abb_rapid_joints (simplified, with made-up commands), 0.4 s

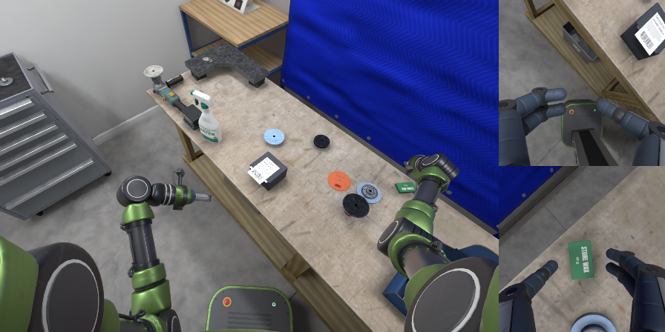R joints 39 30 56 21 -48 118, 590 -644 962, 1 -34 -94, -99 -12 3, 71, tips 0 -45 146, 12 44 147, -12 43 147. L joints 20 -12 122 57 -104 77, 432 203 1054, 36 -20 -91, -8 -98 19, 40, tips 0 29 130, 12 -28 131, -12 -28 131. Torso joints 800. Base. Head 3 57. Camera 104 1 1792, 54 3 -84, 5 -100 0
T_ROB_R: MoveAbsJ [39.1,30.3,55.7,20.7,-48.1,117.9], v10, fine, tool0;
T_ROB_R: g_MoveTo 71.0;
T_ROB_R: Set_thumb [0.0,-44.7,145.6];
T_ROB_R: Set_index [11.5,43.5,146.9];
T_ROB_R: Set_middle [-11.5,43.3,146.9];
T_ROB_L: MoveAbsJ [19.9,-12.5,121.7,57.3,-103.8,77.0], v10, fine, tool0;
T_ROB_L: g_MoveTo 40.1;
T_ROB_L: Set_thumb [0.0,29.1,129.6];
T_ROB_L: Set_index [11.5,-28.1,130.7];
T_ROB_L: Set_middle [-11.5,-28.1,131.0];
Set_torso [799.8];
Set_base [0.0,0.0,0.0];
Set_head [2.9,57.3];

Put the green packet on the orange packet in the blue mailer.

T_ROB_R: MoveAbsJ [38.9,31.2,51.6,21.4,-44.8,116.7], v50, fine, tool0;
T_ROB_R: g_MoveTo 63.4;
T_ROB_R: Set_thumb [0.0,-40.2,145.6];
T_ROB_R: Set_index [11.5,39.0,146.9];
T_ROB_R: Set_middle [-11.5,38.8,146.9];
T_ROB_L: MoveAbsJ [19.8,-12.4,121.6,57.3,-103.8,77.1], v10, fine, tool0;
T_ROB_L: g_MoveTo 39.8;
T_ROB_L: Set_thumb [0.0,28.7,130.0];
T_ROB_L: Set_index [11.5,-28.6,131.2];
T_ROB_L: Set_middle [-11.5,-28.4,131.4];
